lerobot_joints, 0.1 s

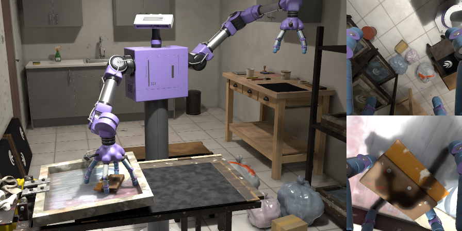R joints 33 28 73 80 -140 -101, 626 -492 60, -1 3 -100, -84 54 3, 143, tips 0 -83 180, 115 0 177, -1 80 180, -105 -5 181. L joints 1 131 71 -98 130 -151, 433 662 579, 0 0 -100, 0 -100 0, 195, tips 0 110 179, 110 0 179, 0 -110 179, -110 0 179. Camera 2273 -980 795, -87 42 -25, 44 90 -1
{"right_j1.pos": 33.1, "right_j2.pos": 27.8, "right_j3.pos": 73.3, "right_j4.pos": 80.2, "right_j5.pos": -140.1, "right_j6.pos": -100.8, "right_grip.pos": 73, "right_thumb_x.pos": 0.0, "right_thumb_y.pos": -82.5, "right_thumb_z.pos": 179.6, "right_index_x.pos": 115.3, "right_index_y.pos": 0.0, "right_index_z.pos": 176.8, "right_middle_x.pos": -0.7, "right_middle_y.pos": 80.1, "right_middle_z.pos": 179.9, "right_ring_x.pos": -105.1, "right_ring_y.pos": -4.5, "right_ring_z.pos": 180.8, "left_j1.pos": 0.9, "left_j2.pos": 130.8, "left_j3.pos": 71.1, "left_j4.pos": -97.8, "left_j5.pos": 129.5, "left_j6.pos": -151.3, "left_grip.pos": 100, "left_thumb_x.pos": 0.0, "left_thumb_y.pos": 109.8, "left_thumb_z.pos": 178.8, "left_index_x.pos": 109.9, "left_index_y.pos": 0.0, "left_index_z.pos": 178.8, "left_middle_x.pos": 0.0, "left_middle_y.pos": -109.9, "left_middle_z.pos": 178.8, "left_ring_x.pos": -109.9, "left_ring_y.pos": 0.0, "left_ring_z.pos": 178.8}

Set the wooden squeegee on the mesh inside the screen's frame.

{"right_j1.pos": 32.6, "right_j2.pos": 26.3, "right_j3.pos": 73.0, "right_j4.pos": 75.8, "right_j5.pos": -138.3, "right_j6.pos": -102.9, "right_grip.pos": 66, "right_thumb_x.pos": 0.0, "right_thumb_y.pos": -52.1, "right_thumb_z.pos": 176.2, "right_index_x.pos": 115.4, "right_index_y.pos": 0.0, "right_index_z.pos": 176.7, "right_middle_x.pos": -0.1, "right_middle_y.pos": 36.0, "right_middle_z.pos": 172.4, "right_ring_x.pos": -115.6, "right_ring_y.pos": 0.1, "right_ring_z.pos": 176.7, "left_j1.pos": 1.0, "left_j2.pos": 130.7, "left_j3.pos": 71.1, "left_j4.pos": -97.8, "left_j5.pos": 129.6, "left_j6.pos": -151.4, "left_grip.pos": 100, "left_thumb_x.pos": 0.0, "left_thumb_y.pos": 109.8, "left_thumb_z.pos": 178.8, "left_index_x.pos": 109.9, "left_index_y.pos": 0.0, "left_index_z.pos": 178.8, "left_middle_x.pos": 0.0, "left_middle_y.pos": -109.9, "left_middle_z.pos": 178.8, "left_ring_x.pos": -109.9, "left_ring_y.pos": 0.0, "left_ring_z.pos": 178.8}
